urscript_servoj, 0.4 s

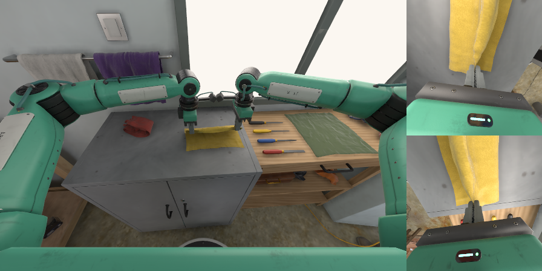R joints 99 37 -96 100 -83 88 -33, 589 -151 971, 0 0 -100, 99 10 0, 2. L joints 96 25 -92 99 95 -90 -11, 569 50 970, 0 -1 -100, -100 -9 0, 2. Torso joints 579. Base. Head 0 45. Camera 137 0 1372, 70 0 -71, 0 -100 0
servoj([1.7289, 0.6375, -1.6713, 1.7478, -1.4485, 1.5423, -0.5692]) # right
rq_move(250) # right
servoj([1.6765, 0.4367, -1.5977, 1.7225, 1.6612, -1.5652, -0.1944]) # left
rq_move(250) # left
set_torso([0.579])
set_base([0.000, 0.000, 0.0000])
set_head([0.0003, 0.7846])

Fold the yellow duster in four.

servoj([1.6961, 0.6857, -1.6868, 1.8743, -1.4864, 1.5094, -0.4909]) # right
rq_move(255) # right
servoj([1.6376, 0.4560, -1.6133, 1.8327, 1.6215, -1.5355, -0.1047]) # left
rq_move(255) # left
set_base([0.000, 0.000, -0.0004])
